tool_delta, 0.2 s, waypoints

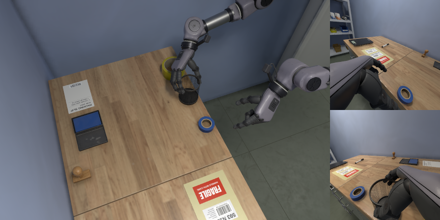R 93 844 645, 34 73 -59, -82 -7 -57, 72, tips 15 5 124, 24 91 125, 5 93 125, -14 88 122, -36 86 109. L 251 809 489, -66 74 15, 14 -7 99, 56, tips 15 2 125, 25 -94 126, 5 -44 74, -11 -40 66, -27 -37 59. Camera 925, -1 85 53, 100 1 0

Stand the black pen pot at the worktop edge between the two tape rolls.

R498500501500500500502t500499500i500501500m500501500r500501500l500501500 L500500501500501500500t500499500i500501500m500500500r500500500l500500500
